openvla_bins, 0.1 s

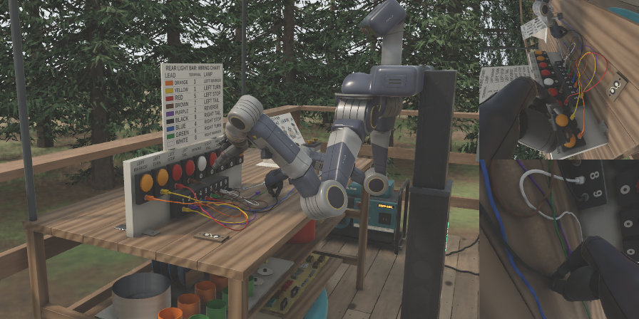R 149 149 1957, 10 75 65, -98 -4 19, 0, tips 16 40 125, 17 51 125, 6 45 63, -10 43 56, -22 42 51. L -54 11 1286, -63 63 46, -46 18 -87, 13, tips 15 -27 124, 15 -67 126, 6 -44 74, -10 -41 66, -21 -39 59. Base. Camera 556, 0 -98 -20

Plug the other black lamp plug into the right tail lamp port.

128 128 128 128 128 128 0 128 119 130 127 137 130 128 128 131 128 128 130 128 128 130 128 128 128 128 128 128 34 128 128 128 128 128 128 128 128 128 128 128 128 128 128 128 128 128 128
